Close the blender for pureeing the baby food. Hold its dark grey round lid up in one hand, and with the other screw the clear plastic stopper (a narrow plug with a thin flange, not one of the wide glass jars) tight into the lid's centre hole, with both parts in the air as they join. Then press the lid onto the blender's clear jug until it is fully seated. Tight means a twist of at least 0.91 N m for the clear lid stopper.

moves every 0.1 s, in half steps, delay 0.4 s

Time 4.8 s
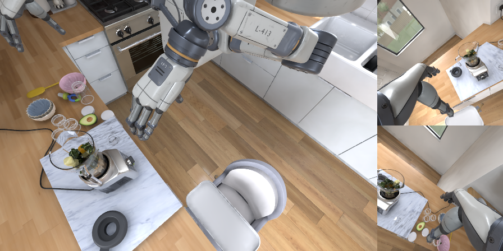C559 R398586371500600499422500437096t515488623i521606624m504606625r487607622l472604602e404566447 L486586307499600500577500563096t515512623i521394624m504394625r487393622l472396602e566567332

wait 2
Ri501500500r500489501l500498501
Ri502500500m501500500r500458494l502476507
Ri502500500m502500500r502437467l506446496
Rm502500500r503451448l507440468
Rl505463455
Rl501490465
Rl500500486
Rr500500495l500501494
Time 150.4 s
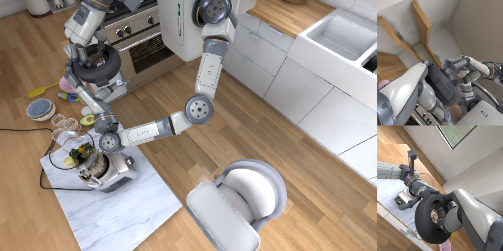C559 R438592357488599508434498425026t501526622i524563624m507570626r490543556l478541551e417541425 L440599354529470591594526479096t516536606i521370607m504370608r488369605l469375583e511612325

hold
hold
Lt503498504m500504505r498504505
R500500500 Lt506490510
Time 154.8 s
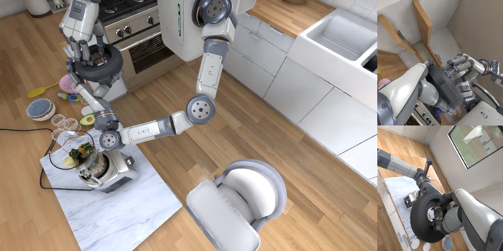C559 R437591358488599505465501406033t515519624i524569625m507567625r490540566l479539560e410546434 L440598356528470591595524479096t521512623i521370607m501381617r484396619l469375583e512611325

Rt503532490i498485495m499485493r500500497
Rt503531490i498483495m499484493r500500497l501501498 L500500500
Rr500500497l501501498
Rr500500497l501501498
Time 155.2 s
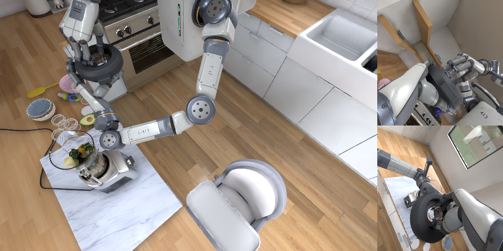C559 R437591358488599505465501406030t515522624i524568625m506566625r490540564l479540558e410546434 L440598356528470591595524479096t522512623i521370607m501381617r484396619l469375583e512611325

Rr500500497l500500498
hold
Ri497483495r500501497l500500498
R500506500500502500500
R500514500500504500500
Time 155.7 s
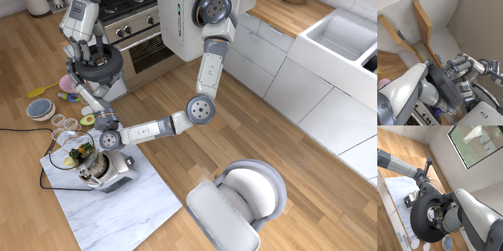C559 R437591358489599505465501406028t515523624i524567625m505564625r491540560l479541554e410546434 L440598356528470591595524479096t522512623i521370607m502381617r485396619l469375583e512611325

R500518500500508500500r499501499l500501498
R501520502501512502500
R501520502501516502500
R501520502503516501500t506532490m501485494r500502499
R499518503502512499500
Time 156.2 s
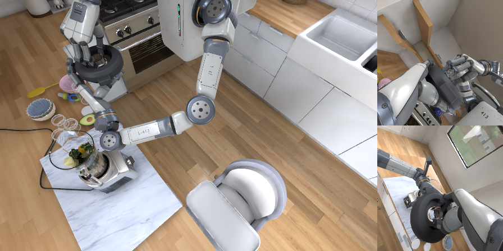C559 R437592358489599505463500407028t514523624i524567625m505564625r491541557l479541552e410547433 L440599356528470591595524479096t520512623i521370607m501381617r484396619l469375583e512612325

hold
Rt509533489
L501490502501498502500
hold
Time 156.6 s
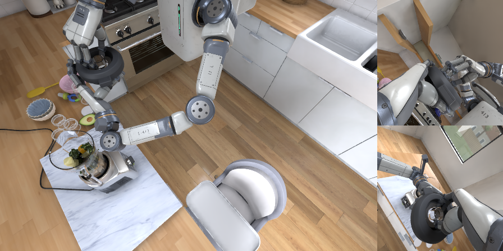C559 R437594358489599506453500411028t511522624i524566625m506564625r490543556l478542551e412546431 L440600355528470591595523478096t515513623i521370607m500381617r483396619l469375583e511612325

Rt510533489
hold
R499520503504508500500
R499524503504516500500t511533489
R501526502504526500500
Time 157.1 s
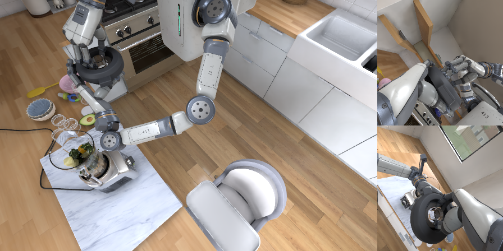C559 R437594358489599505452499412028t511522624i524565625m507564625r490543556l478542551e412546431 L440599355528470591595524479096t515513623i521370607m499381617r482396619l469375583e512612325

R499526503504532500500t508533490i497486496
R499522503504536500500
R499520505504538500500
R497520506504538500500
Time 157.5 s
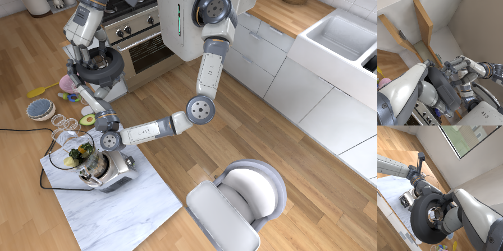C559 R437595358489599506446500416028t510522624i524565625m507564625r490543556l478542551e413545430 L440599356528470591595523479096t514513622i521370607m499381617r482395619l469375583e512612325

R497520506504534500500
R497520506504522500500
Rt517532491
hold
